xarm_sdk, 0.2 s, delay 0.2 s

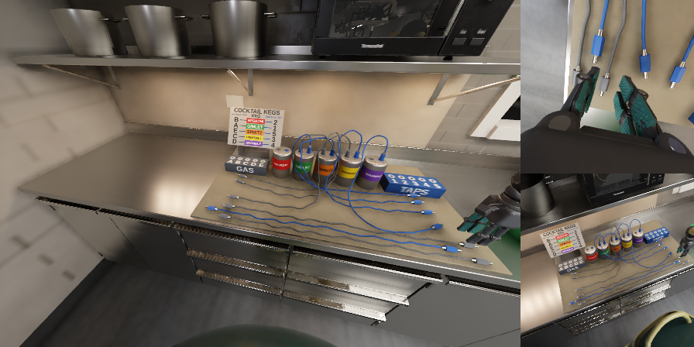R 583 -670 82, 1 1 -100, 99 -12 1, 36. Base. Camera 137 9 603, 80 11 -60, 13 -99 0
arm.set_servo_cartesian([582.8, -670.1, 82.4, 179.7, -0.7, 83.3])
arm.set_gripper_position(275)
base.move(0.0, 0.0, 0.0)

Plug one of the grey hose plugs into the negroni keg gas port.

arm.set_servo_cartesian([582.5, -670.2, 64.8, 180.5, -0.5, 84.8])
